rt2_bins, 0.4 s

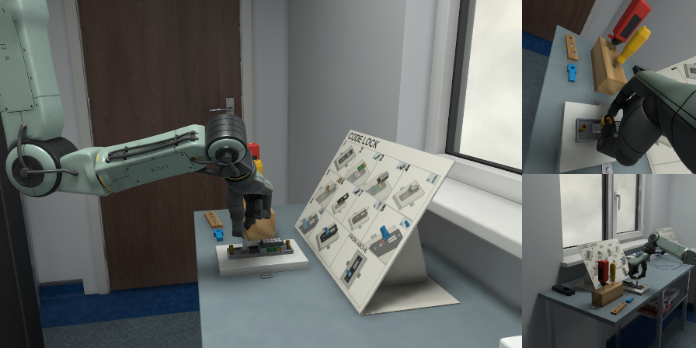R 439 167 71, 1 3 -100, 15 99 3, 7, tips 22 37 128, 24 72 130, 8 54 76, -13 51 67. Base. Camera 624 -615 398, -18 95 -24, 98 19 -1

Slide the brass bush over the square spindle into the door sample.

0 129 129 121 126 128 128 255 128 128 128 128 128 128 128 128 128 128 128 128 128 128 128
